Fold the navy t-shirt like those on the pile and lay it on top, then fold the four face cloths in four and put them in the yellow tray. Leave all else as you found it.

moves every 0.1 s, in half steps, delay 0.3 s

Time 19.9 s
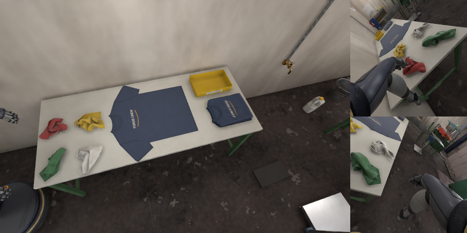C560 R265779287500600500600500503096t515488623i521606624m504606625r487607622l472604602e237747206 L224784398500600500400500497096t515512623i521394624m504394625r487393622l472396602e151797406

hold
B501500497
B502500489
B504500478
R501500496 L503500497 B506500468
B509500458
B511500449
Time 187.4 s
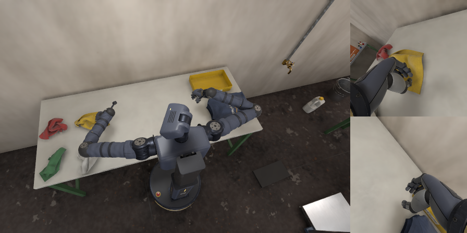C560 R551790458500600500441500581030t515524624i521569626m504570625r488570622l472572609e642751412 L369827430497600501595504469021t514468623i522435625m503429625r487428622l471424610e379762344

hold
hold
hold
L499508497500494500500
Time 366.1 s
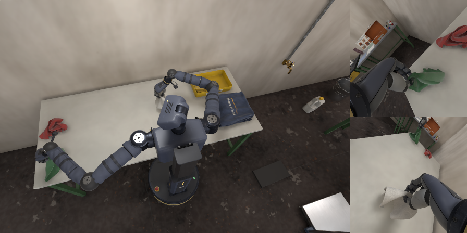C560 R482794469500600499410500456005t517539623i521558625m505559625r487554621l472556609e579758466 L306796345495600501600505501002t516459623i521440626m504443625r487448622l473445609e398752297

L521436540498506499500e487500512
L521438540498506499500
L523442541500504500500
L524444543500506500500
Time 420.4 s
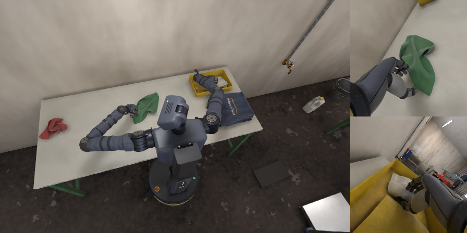C560 R603832542545589512585454525037t515521624i521572626m504573625r487573622l473575610e591770461 L429822442500600498467498406049t515485624i521421625m504421625r487421622l472419609e377766354

R509502504
R506500502
hold
hold
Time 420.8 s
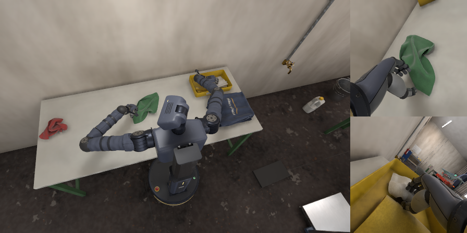C560 R605833542545588512585453524036t515522624i521572626m504572625r487573622l473575610e590770461 L429822442500600498467498406049t515485624i521421625m504421625r487421622l472419609e377766354

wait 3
Rt500503500i500497500m500498500r500497500l500499500
R503502499t501506499i500495499r500493500l500493500
Rt501513497i500492498m500497499
R502502501t501517496i500490498m500495499r500495500l500494500
R502502501r500497500
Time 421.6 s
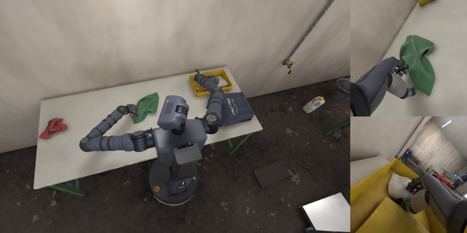C560 R606833542545588512585453524035t515522624i521572626m504572625r487572622l473574610e590770461 L429822442500600498467498406049t514485624i521421625m504421625r487421622l472419609e377766354

R500504500t501509498i500494499m500496500r500497500l500497500
Rt501506498i500494498m500496499r500496500l500496500
R502502501t500506498i499493498r500496500
R502502501502500501500m500496499l500497500
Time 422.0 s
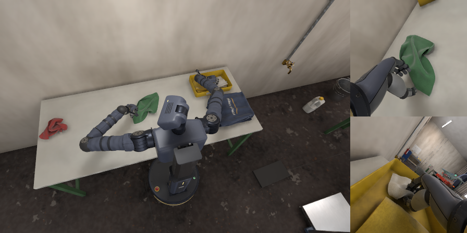C560 R606833542545588512585453524013t516537621i521564624m504567624r487565622l473567610e591771461 L429822442500600498467498406049t515485624i521421625m504421625r487421622l472419609e377766354

hold
R502504501t501506499i500493499r500497499
Rt501507498
R502504501m500497499l500499500
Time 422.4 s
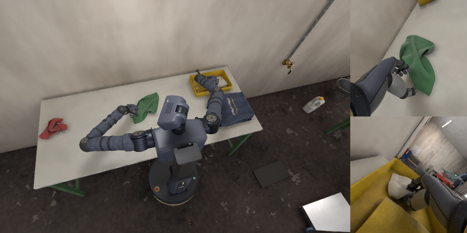C560 R607833543545588513585453524010t516538621i521562624m504565624r487562622l473563610e591771461 L429822442500600498467498406049t514485624i521421625m504421625r487421622l472419609e377766354

Rt501508498i500492498m500496500r500497500l500498500
hold
Rt501509497m500496499r500497500
Rt501510497i499491498m500496499r500496499l500498500
hold
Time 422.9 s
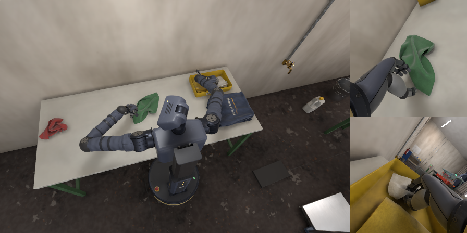C560 R607834543545588513585453524009t516538622i521561625m504563625r487561622l472561610e590771461 L429822442500600498467498406049t514485624i521421625m504421625r487421622l472419609e377766354

Rm500496499
Rt501511496i500491497m500495498r501496499l500499500
Ri500490497
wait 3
R504496501499498504500l500499500
R506484502497498507500
R509472504496500509500
R512460502496500511500t501512496r500498500
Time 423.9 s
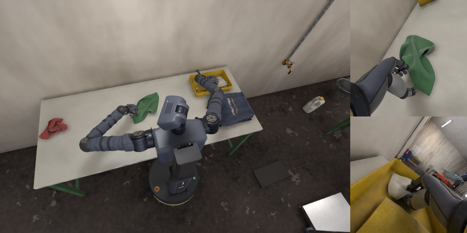C560 R607833543545588513585453524008t516538623i521560625m504562625r487558622l472558610e591771461 L429822442500600498467498406049t514485624i521421625m504421625r487421622l472419609e377766354

R516452504497500514500m500496499
R519448505497500514500
R521446506494500515500m500496499e526462493
R521446506494500515500
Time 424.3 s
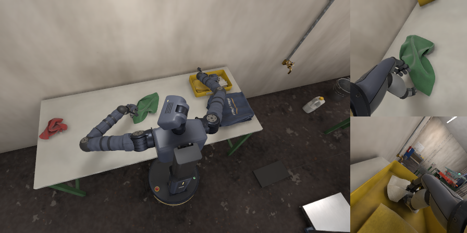C560 R608828543539591511588459526008t516538623i521560626m504561624r488557622l472557610e596767460 L429822442500600498467498406049t515485624i521421625m504421625r487421622l472419609e377766354

R518446505497500514500
R512448502497500514500i500490497m501496499r500499500l500499500
R506444502495500513500
R500442500492500510500
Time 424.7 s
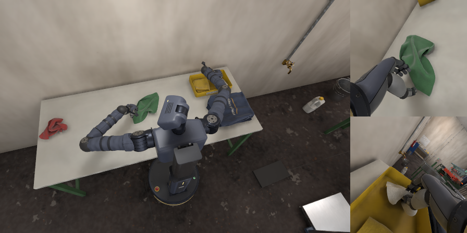C560 R612817544529595508591470527008t516537623i521560625m504560625r487556622l472557610e601760459 L429822442500600498467498406049t514485624i521421625m504421625r487421622l472419609e377766354

R496442499493498508500t501514495r500498499
R492442499495498509500
R491444496493498508500
R488450498493498508500m500496499e493470502
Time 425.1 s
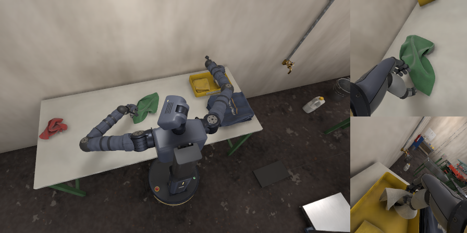C560 R614805545520598504594480528008t516537623i521559625m504559625r487556622l472556610e604754458 L429822442500600498467498406049t515485624i521421625m504421625r487421622l472419609e377766354

R484458496493496508500
R479462494493496506500t500515495
R469468492494496504500r500499500l500499500
R459472489496494505500i499490497
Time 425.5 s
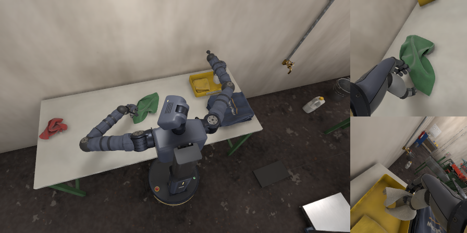C560 R611793544513599500594487531007t516536623i522559625m505559625r487554621l472556610e604748458 L429822442500600498467498406049t515485624i521421625m504421625r487421622l472419609e377766354

R456478487496494505500
R457482488497494503500t500516495
R463488490497496501500m500496498r500499500
R473492492497498501500t500516494l500499500
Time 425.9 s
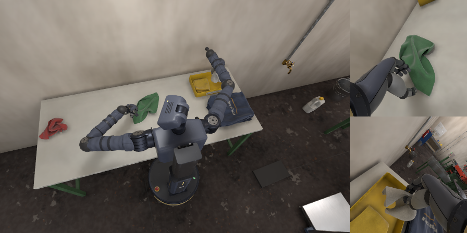C560 R604786542509599496593493535007t517536624i521559625m504559625r487554622l472556610e603745459 L429822442500600498467498406049t514485624i521421625m504421625r487421622l472419609e377766354

R487496495t500516494i499489496m500495498r500498500
R496500499
hold
R500500500
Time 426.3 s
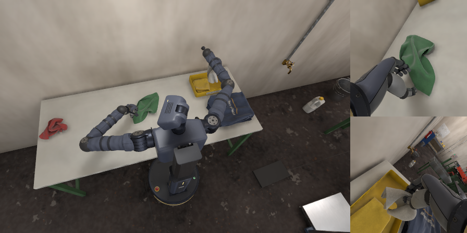C560 R596783540508600494592495538007t517537624i521559626m504558625r487554622l472555610e602744459 L429822442500600498467498406049t514485624i521421625m504421625r487421622l472419609e377766354

hold
hold
hold
hold
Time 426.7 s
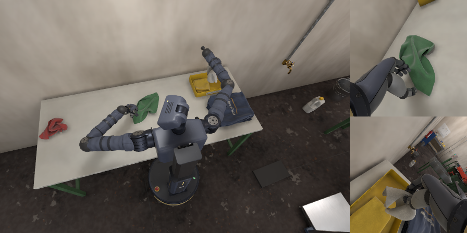C560 R596783540508600494592495538007t517537624i521559626m504558625r487553622l472554610e602744459 L429822442500600498467498406049t515485624i521421625m504421625r487421622l472419609e377766354

hold
hold
hold
hold
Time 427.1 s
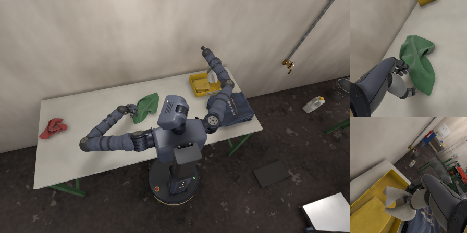C560 R596783540508600494592495538007t517537624i521559626m504558625r487553622l472554610e602744459 L429822442500600498467498406049t515485624i521421625m504421625r487421622l472419609e377766354

hold
hold
hold
hold
